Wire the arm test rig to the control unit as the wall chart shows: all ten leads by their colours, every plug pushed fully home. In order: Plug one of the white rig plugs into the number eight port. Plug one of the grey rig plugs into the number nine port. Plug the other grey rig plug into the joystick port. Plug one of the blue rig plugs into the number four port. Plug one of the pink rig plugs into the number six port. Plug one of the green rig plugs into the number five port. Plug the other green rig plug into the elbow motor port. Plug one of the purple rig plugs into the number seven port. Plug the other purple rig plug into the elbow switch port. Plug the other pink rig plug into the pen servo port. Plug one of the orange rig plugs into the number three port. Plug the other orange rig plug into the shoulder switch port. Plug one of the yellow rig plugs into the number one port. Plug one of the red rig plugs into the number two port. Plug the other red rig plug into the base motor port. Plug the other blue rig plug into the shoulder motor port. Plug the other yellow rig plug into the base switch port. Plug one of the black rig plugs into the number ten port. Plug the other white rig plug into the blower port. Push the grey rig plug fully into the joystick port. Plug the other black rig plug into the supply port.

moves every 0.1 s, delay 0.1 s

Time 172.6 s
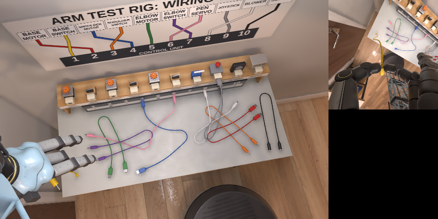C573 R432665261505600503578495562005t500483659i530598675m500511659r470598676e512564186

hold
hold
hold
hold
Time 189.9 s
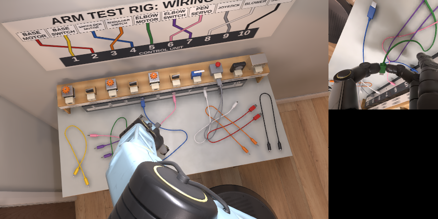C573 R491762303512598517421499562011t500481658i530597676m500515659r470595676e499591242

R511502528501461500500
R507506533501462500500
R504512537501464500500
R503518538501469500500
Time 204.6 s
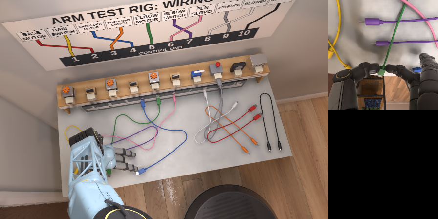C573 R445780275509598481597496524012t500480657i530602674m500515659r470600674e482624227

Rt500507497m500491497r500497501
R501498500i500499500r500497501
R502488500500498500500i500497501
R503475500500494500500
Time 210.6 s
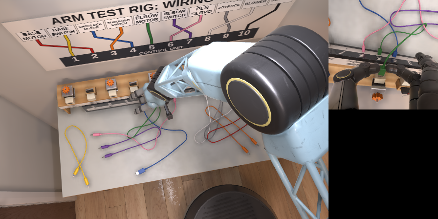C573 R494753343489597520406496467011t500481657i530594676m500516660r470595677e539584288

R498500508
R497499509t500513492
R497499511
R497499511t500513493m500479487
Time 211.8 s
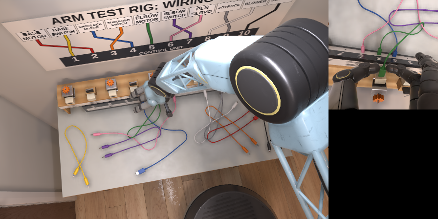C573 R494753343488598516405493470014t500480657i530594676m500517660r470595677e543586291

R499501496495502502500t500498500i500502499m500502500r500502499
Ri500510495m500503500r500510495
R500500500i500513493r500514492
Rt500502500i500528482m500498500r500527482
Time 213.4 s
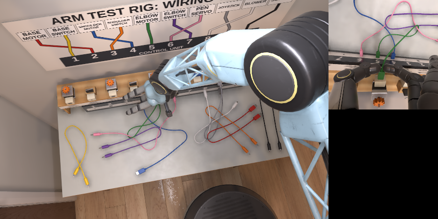C573 R493754342486598511404490472005t500482657i530620661m500510660r470617663e549587296

R499499507t500503499i500494504m500496498r500499500
R499498508i500495503m500495498r500499500
R498498510t500504499i500493505m500495497r500499500
R498498511i500492505m500494497r500501500
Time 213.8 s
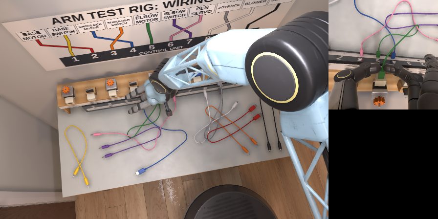C573 R494754342487599510404490472005t500482657i530612667m500510660r470609669e550587296

R498498511t500505498i500492505m500493496r500501499
Ri500493504m500492496r500501499
Ri500494503r500497502
Ri500495503r500495503
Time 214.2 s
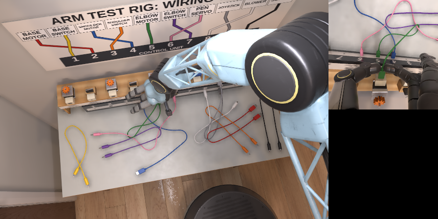C573 R494754342487599511404490473005t500482657i530602673m500510660r470609670e550588296

hold
R499499506t500503499i500505497m500496497r500502498
R500500501500499500500t500498500i500515491m500504499r500512492
R500501500t500495501i500523484m500510500r500515490
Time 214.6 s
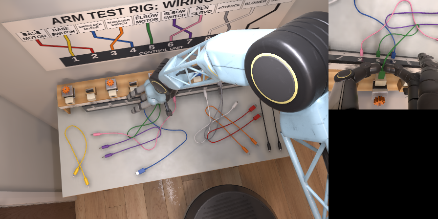C573 R494754342486598511404490473005t500482657i530602673m500511660r470606671e549587296

R500499499t500501500i500519486m500504500r500513490
R502490494t500499501m500505501r500507494
R502480488500497500500t500496500i500505496m500505500r500505496
R494479480500489501500t500492500m500509500
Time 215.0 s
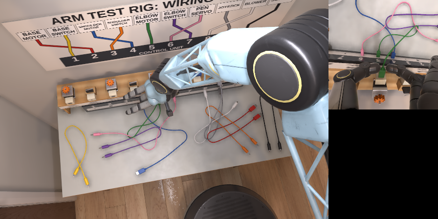C573 R494751341486598511405490471014t500480658i530624658m500518660r470619662e550585295

R485484475500480501500r500505496
R477490470500472501500t500495500r500503497
R468493466499466502500
R461500465499463502500r500503498
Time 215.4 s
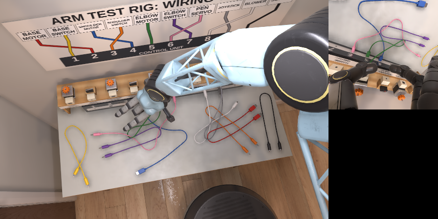C573 R486744328482598506420489441029t500473658i530624658m500525660r470622659e554580293

R456506469499462502500r500504496
R453510470498462502500r500502498e499536522
R452511470498462503500e495541521
R453511470498462503500e491545519
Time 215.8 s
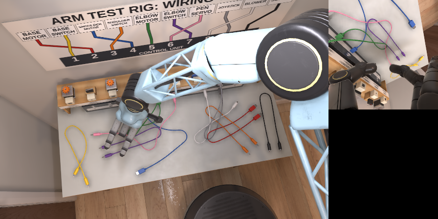C573 R466747314480598493466487407030t500472658i530624658m500526660r470625657e555590301

R454511471498463502500e486547515
R460516475498468502500e481546510
R468522480498475501500
R481529487499485501500
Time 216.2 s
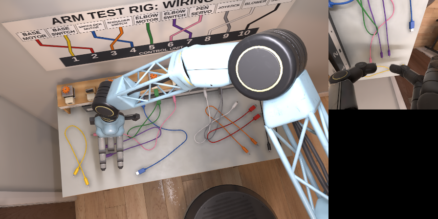C573 R448753302485597481518483403030t500472658i530624658m500526660r470625657e548610307

R492534494500494501500
R498535498500499501500
R501534500
R501531500
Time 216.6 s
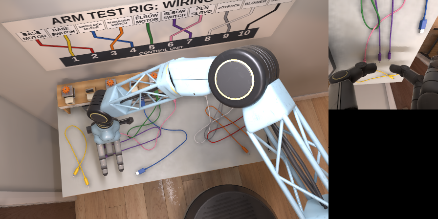C573 R444768300487597478528483405030t500472658i530624658m500526660r470625657e542625308

R500526500
R500515500
R501505500
hold
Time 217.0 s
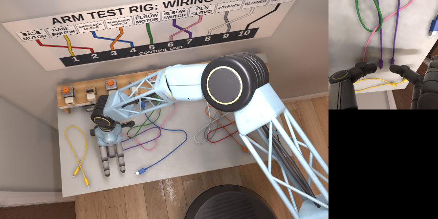C573 R444777300487597478527483405030t500472658i530624658m500526660r470625657e539633308

hold
R493507498t500502500m500498500
R487514496t500505500m500495500
R489516497t500505500
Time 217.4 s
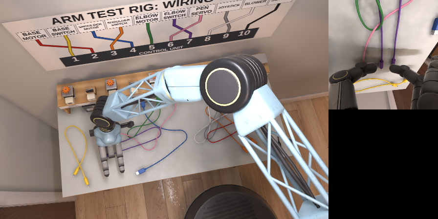C573 R442779299486597478527483405029t500473658i530624658m500525660r470625657e538634308

R494513499t500504500m500495500
R498508503t500503500
R499505506500501501500t500499500m500500501
R498503507t500502499i500499500m500495498r500498502
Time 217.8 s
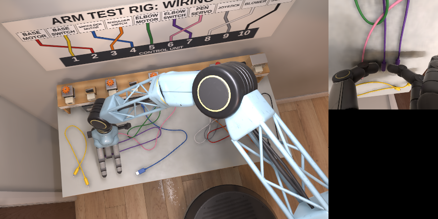C573 R440784300486597479527483405019t500477658i530624658m500519660r470625657e535640306

R499501507t500501500i500501499m500499500r500500499
R501502505t500501499m500498499r500499500
R503504502t500504498i500501499m500493497r500496503
R505505500t500501501i500504496m500501501r500502499
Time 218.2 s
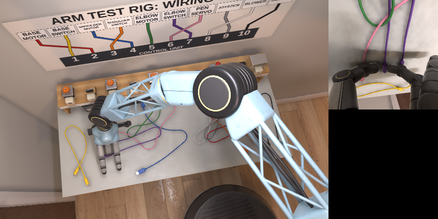C573 R440785302486597478527483405016t500478657i530622660m500517659r470623658e536642307

R505505500t500501501r500502499
Rm500504502
hold
Rt500502501i500504497m500496500
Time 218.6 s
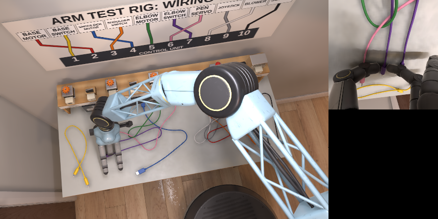C573 R441786302485597479527484405014t500480657i530621660m500518660r470625657e536642307

Rt500504501m500495500
Rt500504501m500495500
Rt500504501m500501500
Rt500504501
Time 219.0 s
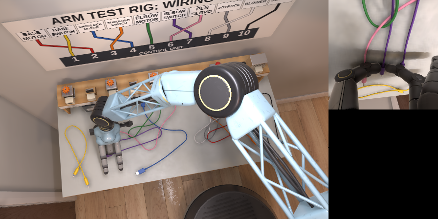C573 R441786303485597480527484405007t500483657i530624657m500514660r470625657e536642307

Rt500501499i500499501m500495498
Ri500495504m500493497r500497503
Rt500501498i500494505m500493497r500496503
Rt500502499i500494505m500493497r500496504
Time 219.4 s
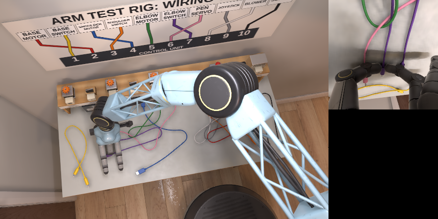C573 R441786303486597479527484405006t500484657i530622660m500513659r470623658e536642307

Rt500503499i500494504r500496503
R501501499i500495504m500493497r500494505
R501497499t500504498i500496503m500492496
R501491499t500505498i500496503m500491496r500495504
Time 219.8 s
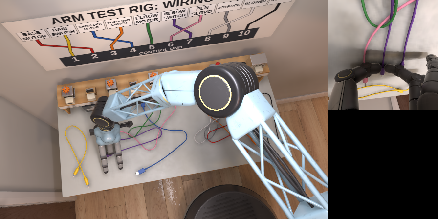C573 R441786302486597479527484405006t500483657i530615665m500512659r470617663e536642307

R500484499
R500484499t500506497i500495503m500490495
R500491500t500507497i500493504m500490495r500496503
Ri500492505r500494504
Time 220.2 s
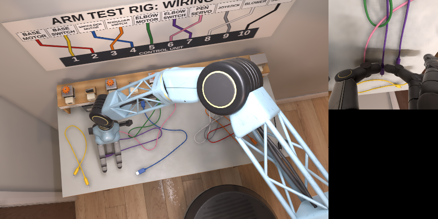C573 R441780302486597479526483405005t500483658i530610668m500512660r470613666e537638307

R500500500i500492505r500494504
Ri500492505
Ri500493503r500495503
R501498499
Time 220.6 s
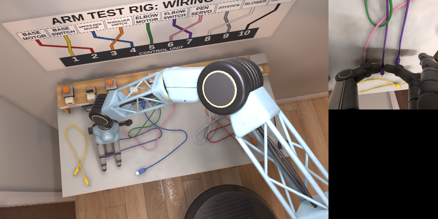C573 R441780302486597479527483405005t500484658i530600674m500512660r470607671e538637308

R504489494500503500500i500497501r500496502
R509480487500507500500
R517481476500512500500t500507496i500498501m500488494r500497501
R525487466500517500500t500508495m500486492r500497502
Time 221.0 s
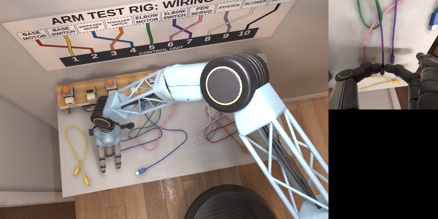C573 R444775298484597480519483403005t500484658i530596676m500512660r470602673e539631307

R533491464500520499500t500510494m500484490r500496502
R539488468500521499500t500511493m500482489
R546481479499521500500t500512492m500480487r500499500
R552473491499520500500t500513492r500499500
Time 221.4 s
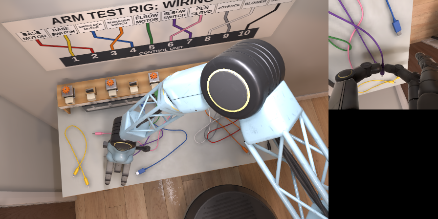C573 R459770284479597486489484402005t500484658i530595676m500512660r470598675e536609299

R555468502499518499500t500514492i500501500m500478486r500498500
R555467508500516499500r500497501
R556471514500516499500t500514491
R556476518499518499500
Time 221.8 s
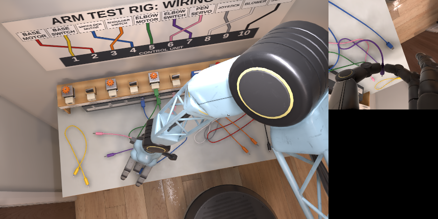C573 R482756285475597493462483409005t500484658i530596676m500512660r470596676e542585290

R557484524499519499500
R557492529500519499500
R554500534500520499500
R549504538500520498500
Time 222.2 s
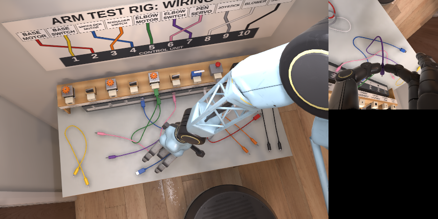C573 R507750296474597500437483424005t500484658i530596676m500512660r470595676e556573289

R541506545500520496500i500499500m500477485
R532508550500520495500
R522514549500518495500
R514520545500516495500
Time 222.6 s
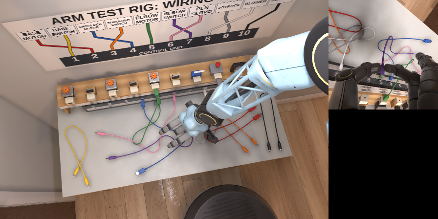C573 R524753316480598506417486447005t500484658i530595676m500512660r470595676e566574294

R510526536500513496500
R510530528500511498500
R510532523501511499500
R510531521501510500500
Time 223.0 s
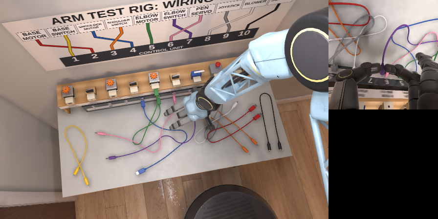C573 R530765332485599509407489465005t500484658i530595676m500512660r470595676e565585302

R506528520501508500500
R505524520501506500500
R502517517501504500500
R499510514
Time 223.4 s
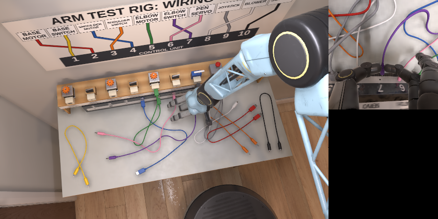C573 R533777341487599511404490475005t500484658i530595676m500512660r470595676e564597308

R498504509t500513492i500499500m500479487r500499500
Rt500510495i500497501m500484491r500497501
Rt500507496m500489494
R500500499i500499501r500499501
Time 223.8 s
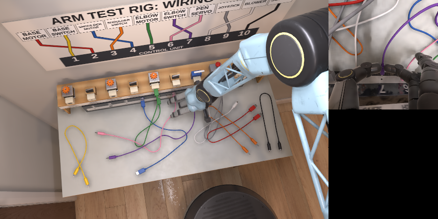C573 R532779344487598511403490476005t500484659i530593677m500512661r470593677e564600310

Ri500501500r500501500
hold
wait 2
R500501500
hold
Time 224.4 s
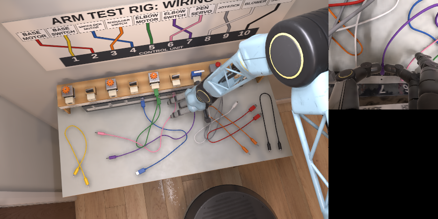C573 R532779343487598511403490476005t500484658i530593677m500512661r470593677e564600310

R500500500
hold
R500499500
R500499502
R499499504499500500500
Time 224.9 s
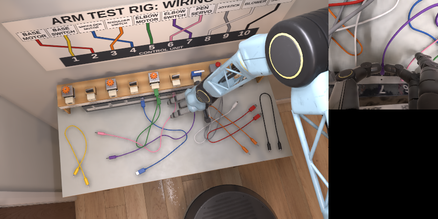C573 R532779343487598511403490476005t500484658i530593677m500512661r470593677e564601310

R499499504
R501499504
R500498504
R499499504499500500500
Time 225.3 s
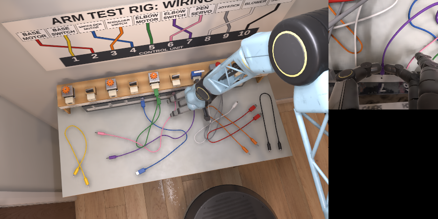C573 R532778345487599510403490476005t500484658i530593677m500512661r470593677e565601310

R499501504
R499503503
R499503503
R499502504
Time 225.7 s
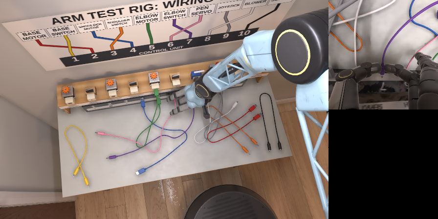C573 R531779347487599509403489476005t500484658i530593677m500512661r470593677e567602311

R499500505
R499499504
hold
R499500502501500500500t500509495i500501499m500486492r500501499
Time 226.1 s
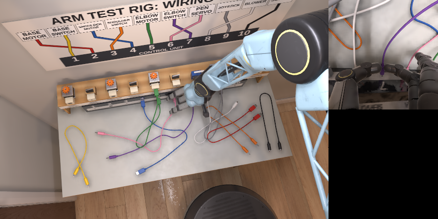C573 R531779348487599509403489476005t500484658i530593677m500512661r470593677e567603312

R498500503t500511494m500484491
R498500503502498500500t500512493m500482489
R498500504502497500500t500513492m500480487
R497499503502497501500t500515491m500478486
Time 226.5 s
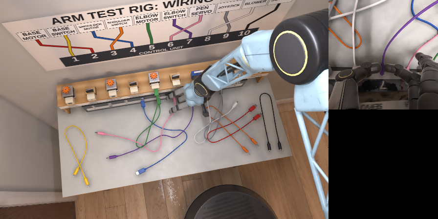C573 R531779349487599511404490475005t500484659i530594676m500511661r470594676e566603312

Rm500477485
Rt500516490
hold
hold
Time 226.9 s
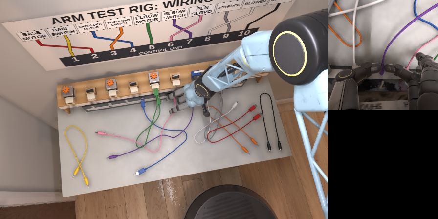C573 R531779349486598512404490473004t500483659i530594676m500511661r470594676e566603312

R499499501r500501500
R500500499500500500500t500512493i500508497m500484489r500508497
R501502496t500503497i500520490m500496496r500516491
R501504493t500497499i500523486m500505499r500521487
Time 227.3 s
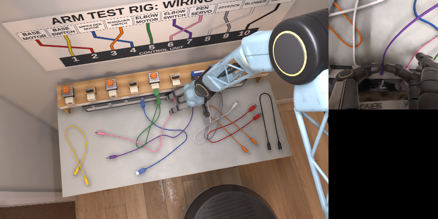C573 R531779349486598512404490473004t500484659i530596675m500511661r470597675e566603312

R502506491499500499500t500496499i500516489m500507499
R502507492t500496500i500507494m500507500r500513491
R501505496t500498500i500506495m500503500r500509493
Ri500505496r500506495
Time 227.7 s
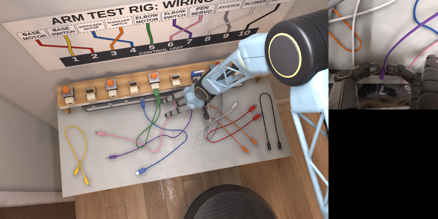C573 R531782347487598511404490473013t500481658i530617663m500517660r470619662e564604311

Ri500505496
Rt500503500i500505495m500499500
Rt500505500m500496500
Ri500503497
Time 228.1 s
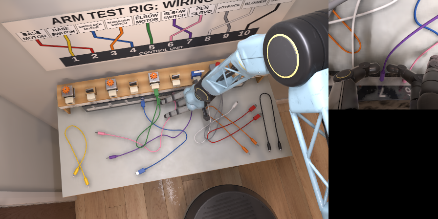C573 R531782346487598511404490473014t500481658i530622660m500518660r470624657e564604311

Rt500504500m500496500
Rt500503500m500496500
Rt500503500m500496500
Rt500504500m500496500
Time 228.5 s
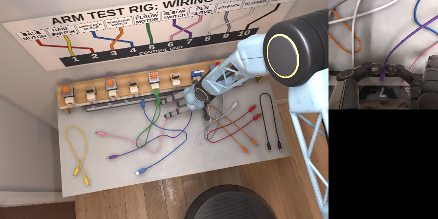C573 R531782346487598511404490473004t500486658i530621661m500513660r470624657e564604311

Rt500499500m500495500
Rt500500499m500499500
Rt500502498i500503498m500496498r500498502
Rt500504498i500499501r500494505
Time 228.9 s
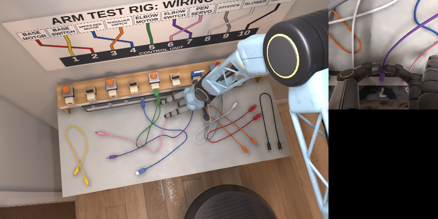C573 R531782346487598511404490473002t500486658i530621660m500511661r470624657e564604311

R499498501i500496503r500493506
R499495502i500495504r500494505
R498496504i500495504r500493505
R498498507i500494504m500496498r500494504
